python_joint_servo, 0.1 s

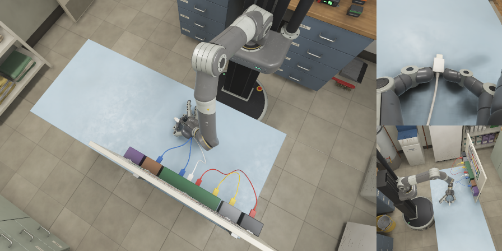R joints 12 62 19 100 134 -87 90, 525 -177 11, -23 -75 -62, -97 18 14, 15, tips 0 -22 158, 30 119 162, 0 17 160, -30 125 157. Torso joints 789. Base. Camera 822 112 1162, -25 -19 -95, -46 88 -6
arm.servo_j([0.209, 1.082, 0.331, 1.742, 2.337, -1.523, 1.564])
arm.gripper.move(0.015)
arm.move_thumb(0.000, -0.022, 0.158)
arm.move_index(0.030, 0.119, 0.162)
arm.move_middle(0.000, 0.017, 0.160)
arm.move_ring(-0.030, 0.125, 0.157)
torso.move(0.789)
base.move(0.000, 0.000, 0.000)

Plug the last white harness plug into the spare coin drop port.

arm.servo_j([0.210, 1.087, 0.330, 1.739, 2.342, -1.526, 1.558])
arm.gripper.move(0.000)
arm.move_thumb(0.000, -0.021, 0.158)
arm.move_index(0.030, 0.124, 0.157)
arm.move_middle(0.000, 0.014, 0.159)
arm.move_ring(-0.030, 0.124, 0.157)
